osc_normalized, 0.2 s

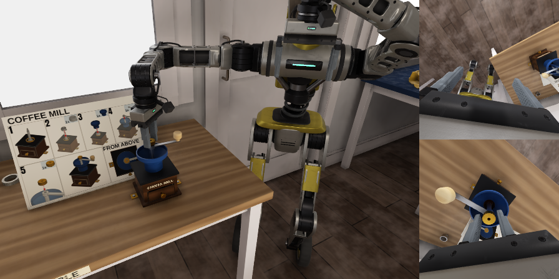R 418 -447 201, 0 0 -100, 100 -7 0, 35. L 403 -26 441, 0 0 -100, 0 -100 0, 110. Base. Camera 1094 -90 637, -84 -20 -50, -24 97 0

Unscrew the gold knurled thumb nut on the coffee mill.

[0.000, 0.000, 0.000, 0.001, 0.003, -0.656, 0.36, 0.000, 0.000, 0.000, 0.000, 0.000, 0.000, -1.00, 0.000, 0.000, 0.000]
